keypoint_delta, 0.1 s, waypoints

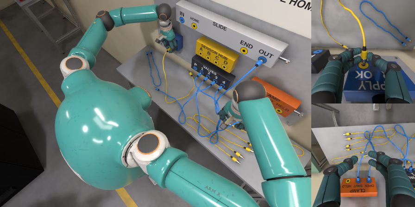R 213 621 250, 9 99 8, -69 1 73, 24, tips 0 -21 145, 12 20 146, -12 20 146. L -10 697 762, 5 100 6, -67 -1 74, 10, tips 0 16 145, 12 -11 146, -12 -10 146. Base. Camera 1675, -11 86 49, 99 13 0

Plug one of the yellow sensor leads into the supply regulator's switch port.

R500500500503500496497500503t500500500i500500500m500500500 L502501502506501493493501507t500483493i500512495m500512495 B500500500
